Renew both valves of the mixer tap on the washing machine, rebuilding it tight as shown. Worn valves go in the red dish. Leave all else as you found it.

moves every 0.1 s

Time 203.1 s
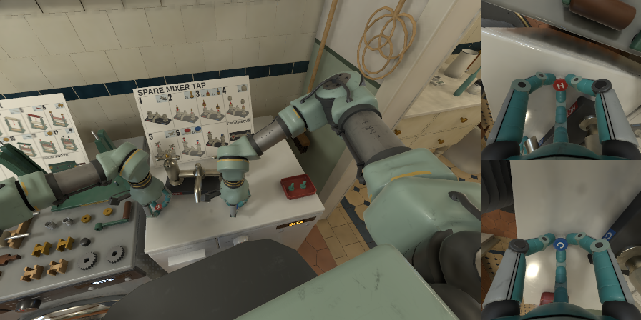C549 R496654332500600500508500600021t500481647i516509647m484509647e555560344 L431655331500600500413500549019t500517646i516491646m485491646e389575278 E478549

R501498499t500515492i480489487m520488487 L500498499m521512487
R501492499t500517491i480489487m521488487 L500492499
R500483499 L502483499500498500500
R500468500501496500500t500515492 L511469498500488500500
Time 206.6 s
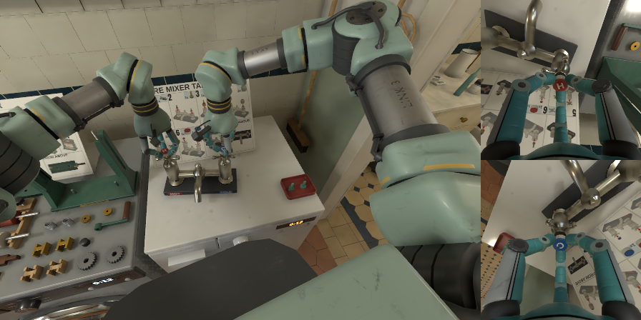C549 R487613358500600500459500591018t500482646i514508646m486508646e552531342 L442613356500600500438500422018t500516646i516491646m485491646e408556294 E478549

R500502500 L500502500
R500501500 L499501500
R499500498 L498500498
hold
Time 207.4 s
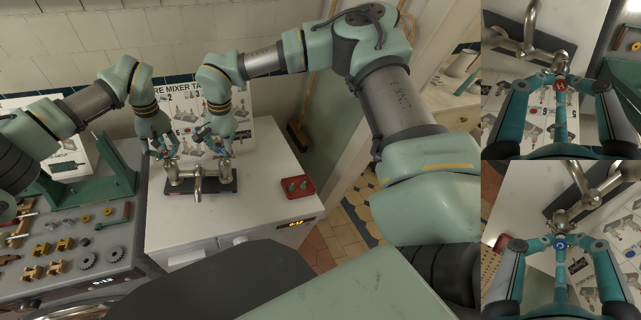C549 R487613358500600500459500591018t500482646i514508646m486508646e552531342 L442614356500600500438500421018t500516646i516491646m485492646e408557294 E478549

R501499501 L501499501
R499500501t500516491i482489489m519490488 L499499500
R499500499 L499500498
R499502498 L499502498
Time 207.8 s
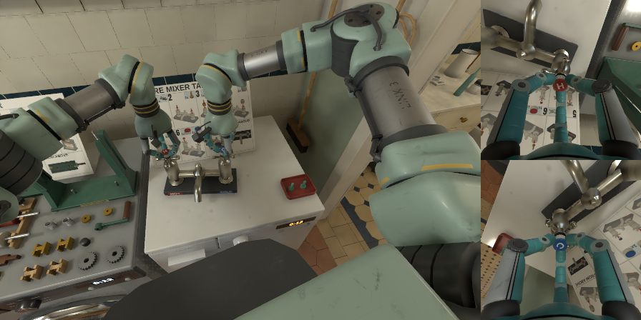C549 R487614359500600500459500591018t500482645i515508646m486508646e552532342 L442614356500600500438500422018t500516646i516491646m485492646e408557294 E478549

R500504498 L499504498
R500504498 L500504498
hold
hold
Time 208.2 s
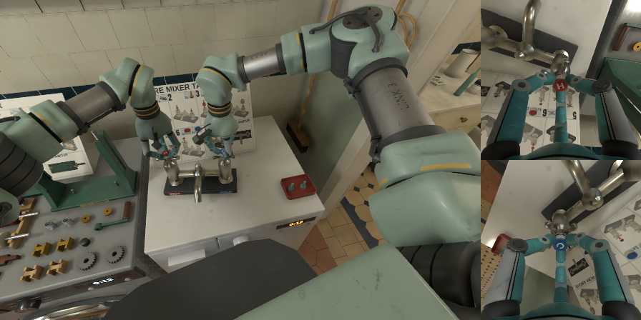C549 R487615358500600500459500591018t500482645i515508646m486508645e552532342 L442615356500600500438500422018t500516646i516491646m485492646e408558294 E478549

hold
R500499499500524500500 L500500498500524500500
R500499499500549500500 L500500499500549500500
R500499499500570500500 L500500499500570500500e503494501
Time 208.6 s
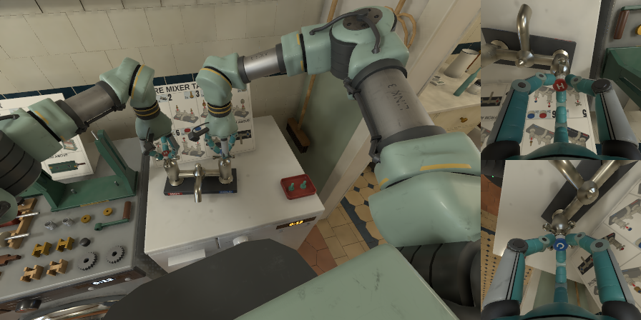C549 R487615358500600500477500597018t500482645i515508646m486508645e552533342 L442615356500600500424500435018t500516646i515491646m485492646e408557294 E478549

R500499499500577500500 L500499499500577500500
R500499499500578500500i481490489m518488489 L500499499500579500500
R500499499500579500500 L500499499500579500500
R500499499500579500500 L500500499500579500500
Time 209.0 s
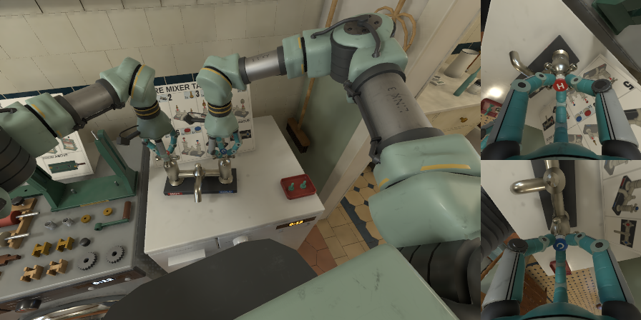C549 R487615358500600499567501574018t500482645i514508646m485508646e553535343 L442615356500600500403500526018t500516646i515491646m485492646e408554294 E478549

R500499499501579500500 L500500499500579500500
R500499498501579500500 L500500499500579500500
R500500498500579500500 L501500499500580500500i481513488m521511487
R500500499500579500500 L501499499500580500500
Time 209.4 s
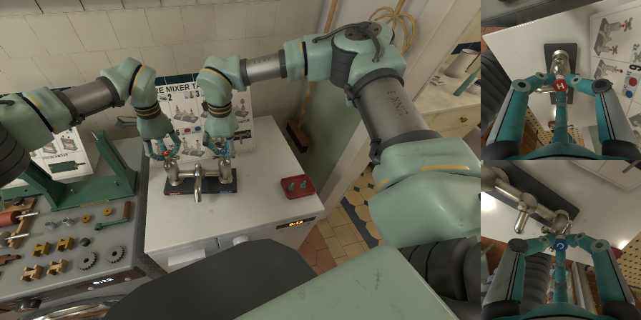C549 R487615358500600500600500496018t500482645i514509646m485508646e554538343 L442615357500600500458500591018t500516646i516491646m485492646e409550295 E478549

R500499499500579500500 L501499499500580500500
R500499499500579500500 L501499499500579499500
R500499498500579500500 L501500499500579499500
R500499498500579500500t500515493m520489488 L500500498500579499500
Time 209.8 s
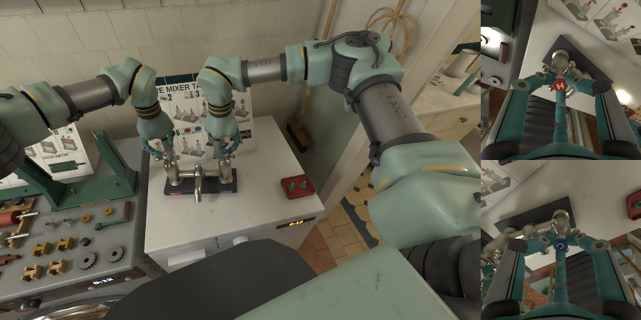C549 R487615358500600500561500421018t500482645i514509646m485508646e555541344 L442615357500600499543500590018t500516646i516491646m485491646e410547295 E478549

R500500499500579500500 L501499498501580500500
R500499499500580500500 L500499498501580500500
R500500499500580500500 L500499498501580500500
R500499499500579500500 L500500498500580500500
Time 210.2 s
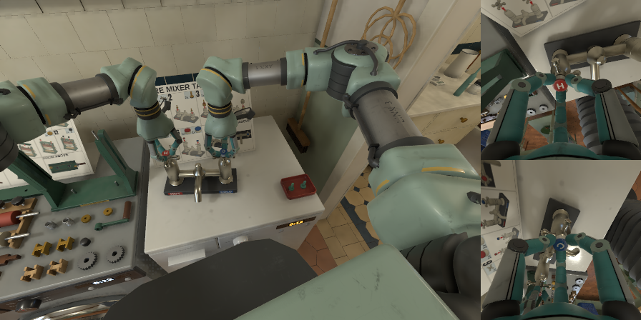C549 R487615358500600500478500402018t500482645i514509646m485509646e556545344 L442615356500600500597500524018t500516646i516491646m485492646e410544295 E478549

R500500499500579500500e498512501 L500500498500580500500e504500502
R500499499500579500500 L500499498500579500500
R500500499500579500500 L500499498500579500500
R500499499500579500500 L500499498500579500500
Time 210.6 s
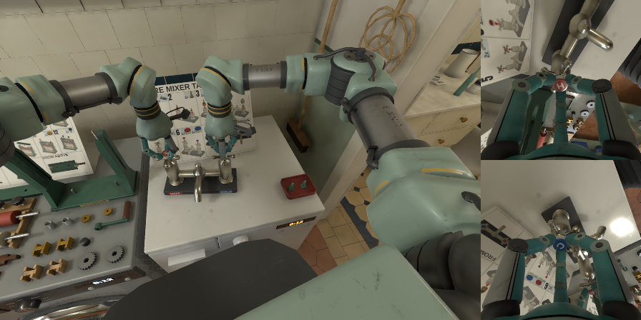C549 R487615358500600500411500454018t500482645i515509646m486509646e556549344 L442615356500600500580500440018t500516646i516491646m485492646e410542294 E478549

R500499499500575500500 L500500498500576500500
R500499499500555500500 L500499498500555500500
R500499499500532500500 L500499498500531500500
hold
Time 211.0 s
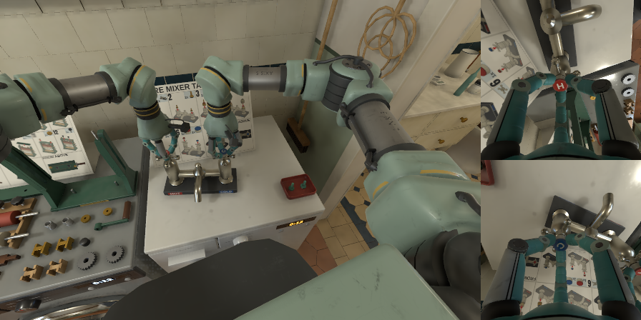C549 R487615358500600500401500511018t500482645i515508646m486509646e556553344 L442615356500600500534500406018t500516646i516491646m485492646e410541294 E478549

hold
hold
hold
R500499499500499500500t500508497i490494495m510494495 Lt500492497i489507495m511506495
R500499499500498500500t500501500i499500500m501500500 L500499498500499500500t500501500i499500500m501500500
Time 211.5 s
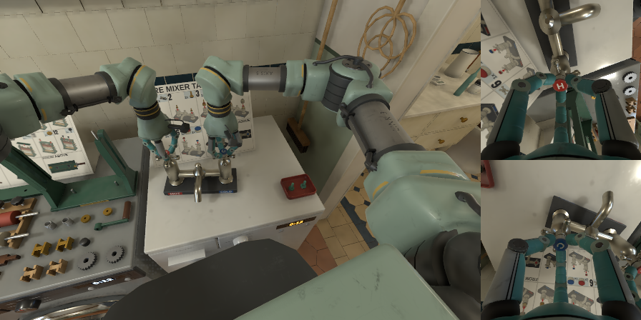C549 R487615358500600500401500512019t500482646i515509646m485509646e556553344 L442615356500600500533500406019t500517646i516491646m485491646e410541294 E478549

Rt500499500i501501500m499501500 L500500498500498500500t500501500i501499500m499499500
R500500498500494500500t500497500i502501500m498501500 L500500498500494500500t500502500i502499500m498499500
R500500498500475500500 L500500499500476500500t500503499i503499499m497499499
R500499498500454500500m499501500 L500499499500454500500t500503500
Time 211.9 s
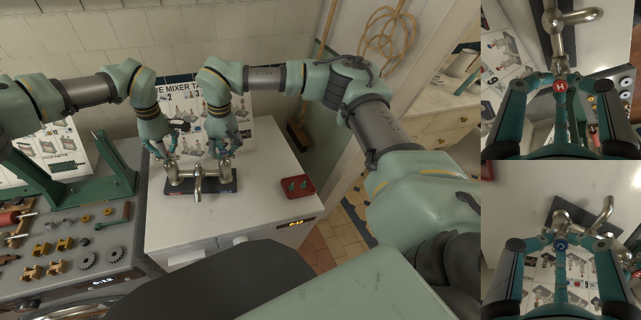C549 R487615358500600500400500499025t500479646i517510646m483510646e556552344 L442615356500600500545500411025t500520646i519490646m482490646e410541294 E478549

R500498498500436500500t500501500 L500498499500437500500
R500498499500429500500 L500498498500429500500t500502500i501499500m499499500
R500498498500427500500 L500498498501427500500i501499501m499499501
R500499499500426500500t500499500i502501500m498501500 L499499498501426500500t500502501
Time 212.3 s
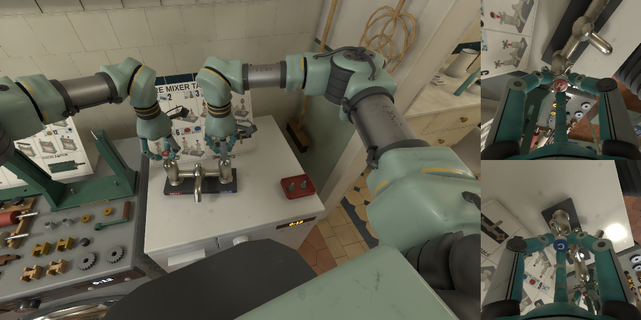C549 R487615358500600500429500429025t500480646i518510646m483511646e556548344 L442615356500600500594500467029t500522646i520489646m480489646e410542294 E478549

R500498499500426500500 L499499498500426500500e500510501
R500498499500426500500 L500499498500426500500
R500498498500426500500t500499500m499500500 L500499498500426500500
R500499498500426500500t500498500i501501500m499500500 L500498498500426500500
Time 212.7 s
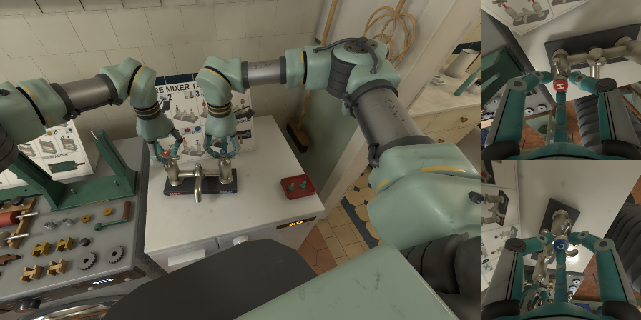C549 R487615358500600500504500400028t500478646i519511646m481511646e555544343 L442615356500600500588500547031t500523647i521488647m480488647e409544294 E478549

R499498498500426500500 L500498498500426500500
R499498498500426500500 L500498498500426500500
R500498499500426500500 L499499499500426500500e501513501
R500498499500426501500 L499499499500426500500
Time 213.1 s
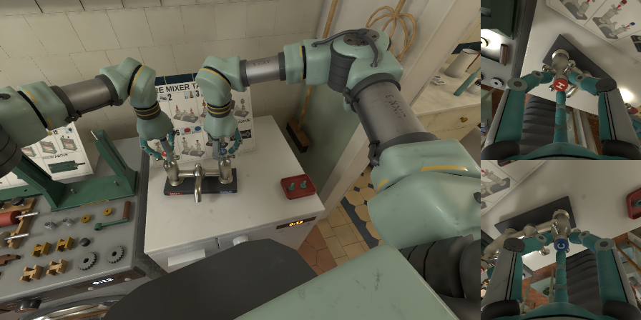C549 R487615358500600500569500427030t500477646i520512646m480511646e554541343 L442615356500600500536500593031t500523647i521488647m480488647e409546294 E478549

R500499499500426501500 L499499499500426500500
R500499499500425500500 L500499498500426500500
R500499498501425500500 L500498498500426500500
R500499498501426500500 L500499498500426500500
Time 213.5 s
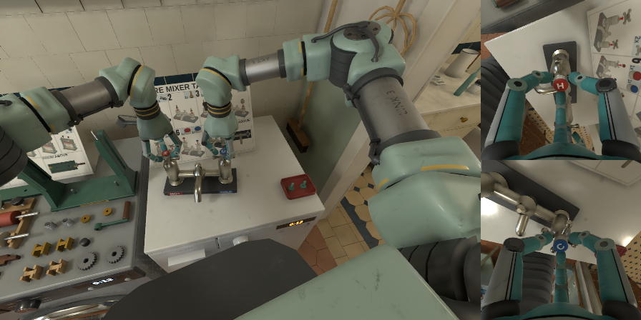C549 R487615358500600500599500512030t500477646i520512646m480511646e553538343 L442615356500600500447500585031t500523647i521488647m480488647e408550294 E478549

R500498498500426500500 L500499498500426500500
R500498498500426500500 L500499498500426500500
R500498499500426500500 L500498499500426500500
R500498499500426500500 L500499498500426500500
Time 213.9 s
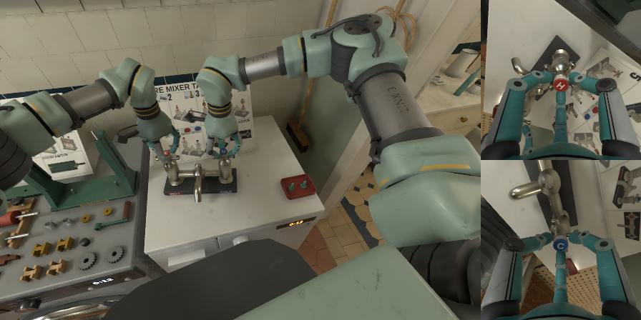C549 R487615358500600500559500580030t500477646i520512646m480511646e553535342 L442615356500600500402500519031t500523647i521488647m480488647e408552294 E478549

R500498499500426500500 L500499498500426500500
R500498499500429500500 L500499498500430500500e505514503
R500499498500448500500 L500498498500449500500
L500499498500471500500
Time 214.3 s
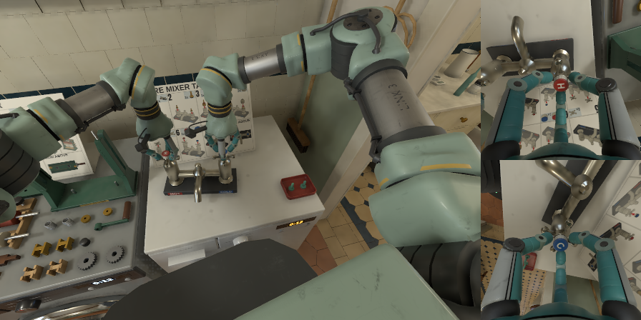C549 R487615358500600500492500600030t500477646i520512646m480511646e552533342 L442615356500600500413500451031t500523647i521488647m480488647e408556294 E478549

hold
hold
hold
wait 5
Rt500503500i496498500m504498500 L500498499500501500500t500494500i495503500m505503500
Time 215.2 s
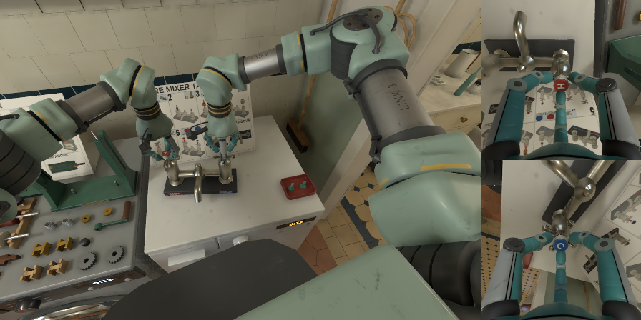C549 R487615358500600500487500599030t500477646i520512646m480511646e552533342 L442615356500600500416500446031t500523647i521488647m480488647e408557294 E478549

R500499498500501500500
R500499498500502500500t500503500i496498500m504498500 L500498499500502500500t500494500i495503500m505503500
Rt500503501i496497500m504498500 L500499498500502500500t500499499i495503499m505503499
R500498498500502500500t500503501i496497500m499500500 L500499498500502500500t500494497i494503497m506503497
